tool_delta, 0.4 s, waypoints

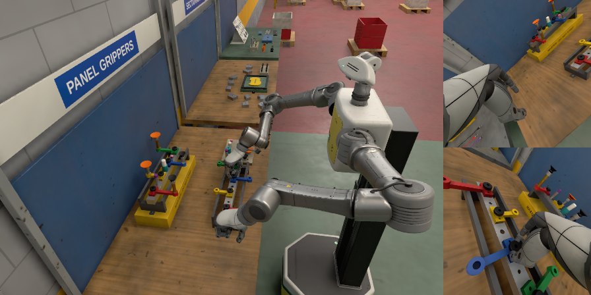R 13 1023 1167, -1 100 0, -88 0 -48, 11, tips 16 32 133, 17 70 134, 7 47 77, -11 43 69. L -11 801 611, 0 100 0, 93 0 -38, 26, tips 14 -21 134, 16 -80 136, 7 -47 80, -11 -44 71. Base. Camera 1134, -3 58 81, 100 5 0

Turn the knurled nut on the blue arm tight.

R500500500500500500489t504538483i506464482m500500495r500501495 L500500500500500500501t500500500i499500500m500500500r500500500
